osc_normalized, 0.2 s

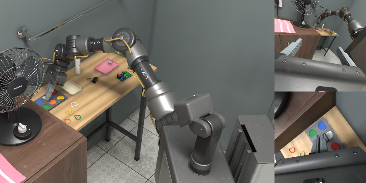R 536 -656 48, 39 27 -88, 37 -92 -11, 2. L 373 81 202, 11 -99 -11, -99 -12 11, 110. Camera 401 718 1252, -14 -74 -65, -99 12 8

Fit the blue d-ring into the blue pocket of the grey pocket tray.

[0.014, 0.007, -0.006, 0.000, -0.009, 0.014, 1.00, 0.000, 0.000, 0.000, 0.000, 0.000, 0.000, -1.00]
